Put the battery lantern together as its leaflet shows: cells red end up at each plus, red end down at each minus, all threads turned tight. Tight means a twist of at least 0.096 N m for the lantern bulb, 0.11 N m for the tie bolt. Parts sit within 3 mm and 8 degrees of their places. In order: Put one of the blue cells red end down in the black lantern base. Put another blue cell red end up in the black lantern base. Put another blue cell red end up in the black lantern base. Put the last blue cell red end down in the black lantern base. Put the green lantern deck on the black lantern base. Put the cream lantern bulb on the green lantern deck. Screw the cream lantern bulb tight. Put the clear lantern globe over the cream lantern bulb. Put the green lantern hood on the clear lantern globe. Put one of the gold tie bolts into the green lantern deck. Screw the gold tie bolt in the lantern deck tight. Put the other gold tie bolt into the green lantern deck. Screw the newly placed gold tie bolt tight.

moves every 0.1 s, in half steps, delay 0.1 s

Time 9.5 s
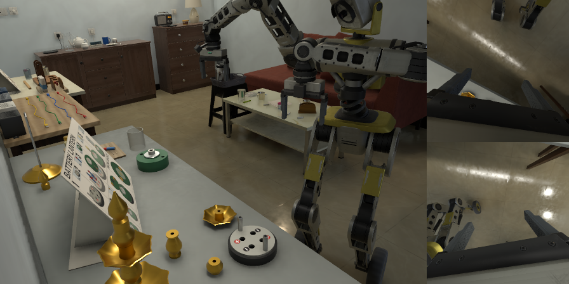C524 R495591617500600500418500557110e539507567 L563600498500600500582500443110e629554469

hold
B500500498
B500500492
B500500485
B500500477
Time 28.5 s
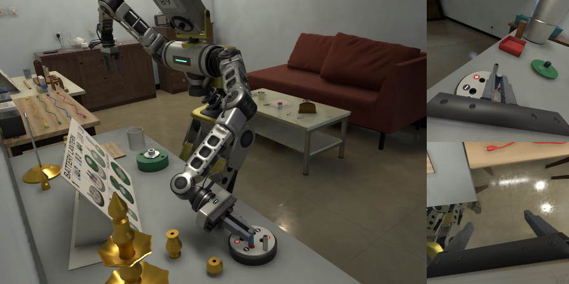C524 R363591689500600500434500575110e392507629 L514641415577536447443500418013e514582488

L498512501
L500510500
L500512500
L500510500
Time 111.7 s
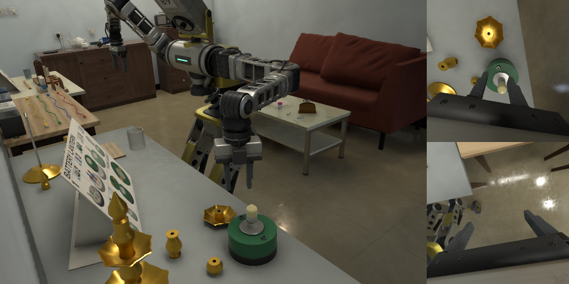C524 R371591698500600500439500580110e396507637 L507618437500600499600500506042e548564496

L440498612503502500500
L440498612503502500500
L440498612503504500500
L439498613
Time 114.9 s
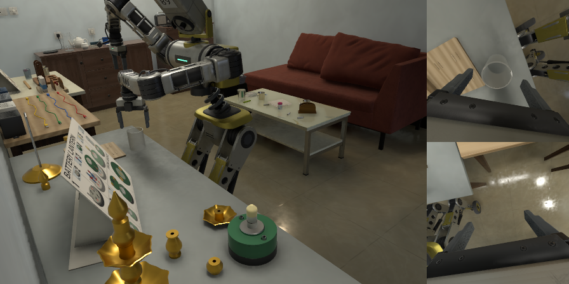C524 R371591698500600500439500580110e396507637 L406633592500600500600500492104e443573530

L496514498500498500492
L495528496
L496536498
L499536498
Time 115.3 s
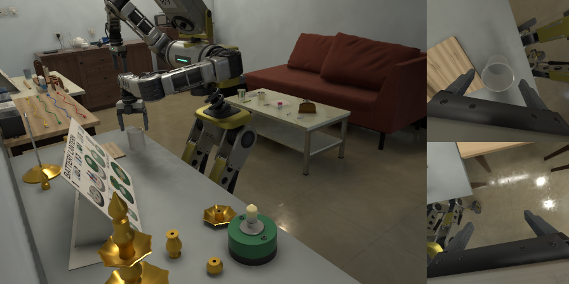C524 R371591698500600500439500580110e396507637 L405637591500600500600500493096e443574530

L500532500
L500524500
L500512500
hold
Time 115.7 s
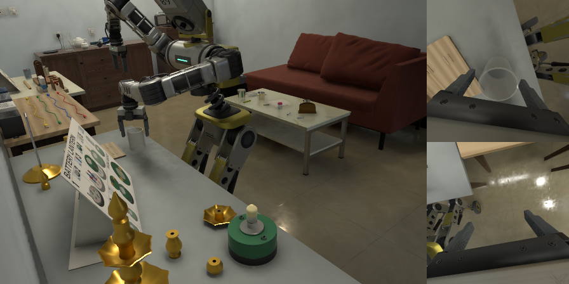C524 R371591698500600500439500580110e396507637 L405643591500600500600500492096e443578531

hold
L500500500500500500471
hold
hold
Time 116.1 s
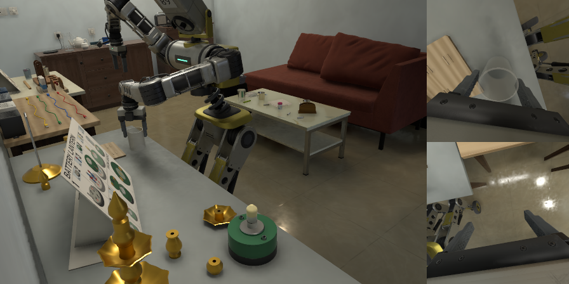C524 R371591698500600500439500580110e396507637 L405643591500600500600500492070e443578531

hold
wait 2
L501478494
L506454484
L518444453500498500500
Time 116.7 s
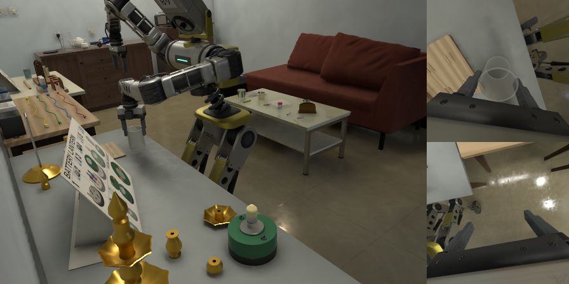C524 R371591698500600500439500580110e396507637 L405640590500600500600500492070e443577530

L530444422500496500500
L536444403500496500500
L538446399499496498500
L540448398499496498500
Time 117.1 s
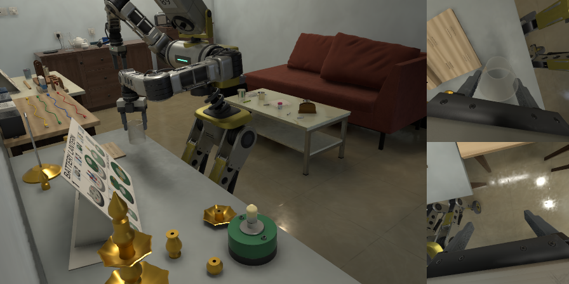C524 R371591698500600500439500580110e396507637 L412627573499600500600501495070e451570515

L538448396500496497500
L538448396500496497500
L538450396499494498500
L540450398
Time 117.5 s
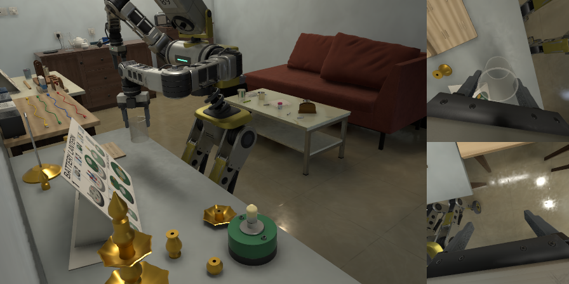C524 R371591698500600500439500580110e396507637 L421616550500600500600500498070e468564499

L543452395500496500500
L544456394500494500500
L547462394499494498500
L550470395499496498500
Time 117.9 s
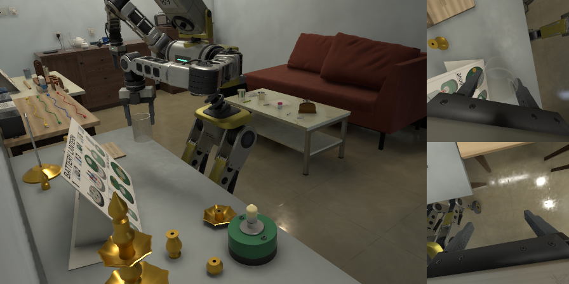C524 R371591698500600500439500580110e396507637 L430606527500600500600500502070e488560489

L554476394500494500500
L557482395500494500500
L560486395499494498500
L562492398499494498500
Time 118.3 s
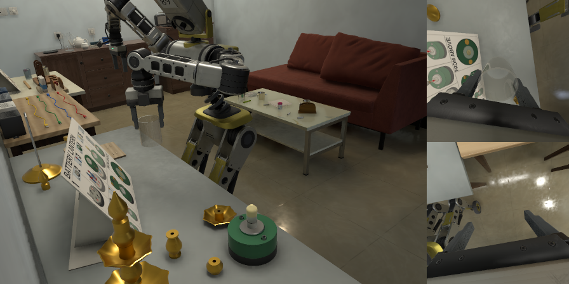C524 R371591698500600500439500580110e396507637 L443601503500600501600500506070e509560485

L565496399499494498500e575502508
L564500397498494501500e567502511
L564500397498494501500e558502512
L568500399499494498500
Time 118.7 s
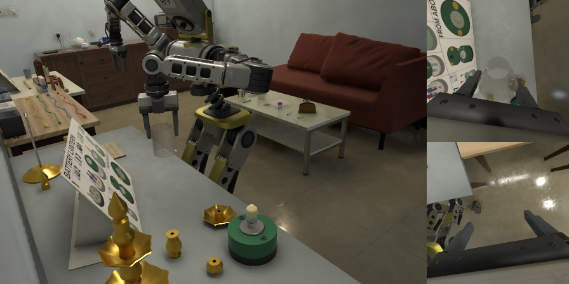C524 R371591698500600500439500580110e396507637 L457600480499600500599501511070e526561487

L569500401499492498500
L571500404500492500500
L575500406499494498500
L579502408499494498500
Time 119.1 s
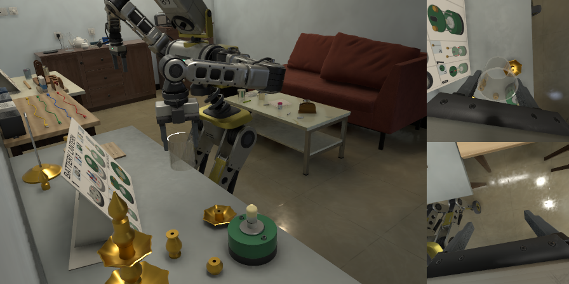C524 R371591698500600500439500580110e396507637 L473600459500600501599500516070e535561490

L582504412497492500500
L585504416498492501500
L590504420498492501500
L593506423499492498500
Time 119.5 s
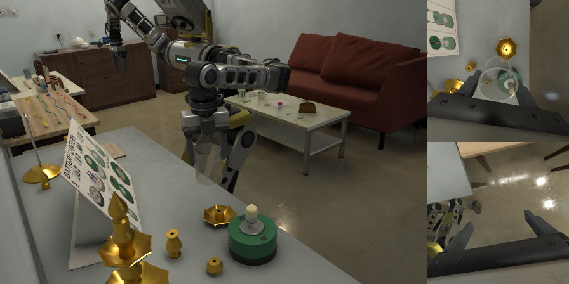C524 R371591698500600500439500580110e396507637 L492601440499600501598500522070e539562491

L592508429499492498500
L580510437499494498500
L566514448499494498500
L538522468
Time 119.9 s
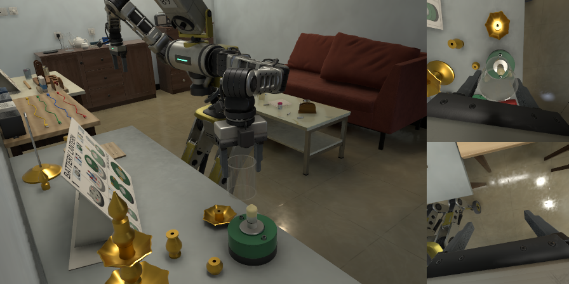C524 R371591698500600500439500580110e396507637 L512603425500600501596500527070e538562491

L512528486
L500518497
hold
hold
